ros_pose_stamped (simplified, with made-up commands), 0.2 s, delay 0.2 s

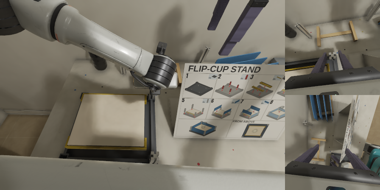R 501 -201 1117, 0 0 -100, -100 -1 0, 115. L 476 -21 905, 52 1 -85, 2 -100 0, 50. Base. Head 3 56. Camera 141 4 1331, 56 3 -83, 5 -100 0
right_pose: {position: {x: 0.5006, y: -0.2006, z: 1.1166}, orientation: {x: 0.711, y: -0.704, z: 0.000, w: 0.001}}
right_gripper: {position: 0.1148}
left_pose: {position: {x: 0.4756, y: -0.0206, z: 0.9052}, orientation: {x: -0.963, y: -0.011, z: -0.271, w: 0.002}}
left_gripper: {position: 0.0496}
base: {forward: 0.0000, left: 0.0000, turn_left: 0.000}
head: {pan: 0.052, tilt: 0.979}

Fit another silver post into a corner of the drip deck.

right_pose: {position: {x: 0.5554, y: -0.2293, z: 1.0775}, orientation: {x: 0.795, y: -0.602, z: 0.057, w: 0.042}}
right_gripper: {position: 0.0748}
left_pose: {position: {x: 0.4755, y: -0.0198, z: 0.9457}, orientation: {x: -0.963, y: -0.011, z: -0.271, w: 0.003}}
head: {pan: 0.051, tilt: 0.978}
